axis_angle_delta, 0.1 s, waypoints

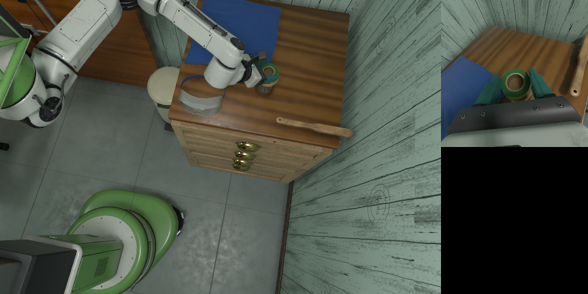R 651 -565 127, 50 -65 -58, -79 -61 -1, 61. Camera 119 -500 987, 27 5 -96, 19 -98 0

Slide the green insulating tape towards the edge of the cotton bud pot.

position: -1.5 -0.3 0.0; rotation: -0.20 0.64 -0.74 0.7; gripper: 5.6
